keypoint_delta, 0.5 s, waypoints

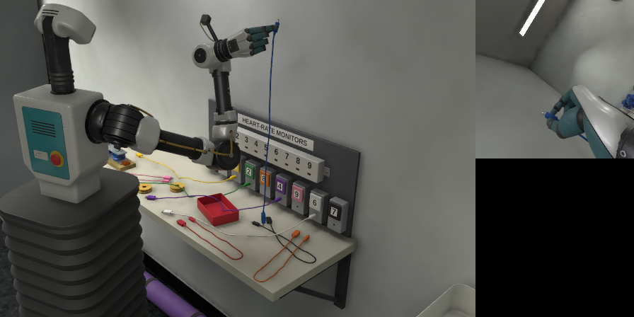R 102 251 1470, 95 -26 17, 10 -28 -96, 1, tips 16 36 124, 16 58 125, 7 45 63, -10 44 55, -22 42 51. Base. Camera 1829, 0 41 91, 100 -1 0

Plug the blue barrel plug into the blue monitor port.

R498500499501498496500501504t502512496i502487495m500500500r500499500l500500500
